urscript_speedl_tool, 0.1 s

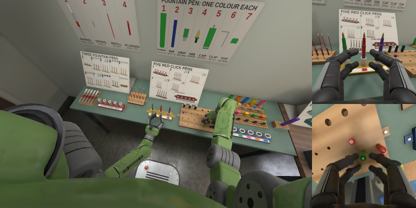R 388 807 327, 0 100 0, 82 0 -57, 23, tips 18 -19 147, 18 19 147, -18 20 147, -18 -19 147. L 14 776 364, 36 2 93, 93 0 -36, 25, tips 18 20 147, 18 -21 146, -18 -20 146, -18 21 147. Base. Camera 839, 0 85 52, 100 0 0

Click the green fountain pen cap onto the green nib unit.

speedl(in_tool([0.000, 0.000, 0.000, 0.00, 0.00, 0.00]), a=5) # right
rq_move(218) # right
set_thumb([0.000, 0.023, 0.000]) # right
set_index([0.000, -0.031, 0.000]) # right
set_middle([0.000, -0.034, 0.000]) # right
set_ring([0.000, 0.024, -0.001]) # right
speedl(in_tool([0.000, 0.000, 0.000, 0.00, 0.00, 0.00]), a=5) # left
rq_move(205) # left
set_thumb([0.000, 0.000, 0.000]) # left
set_index([0.000, 0.000, 0.000]) # left
set_middle([0.000, 0.000, 0.000]) # left
set_ring([0.000, 0.000, 0.000]) # left
set_base([0.000, 0.000, 0.00])
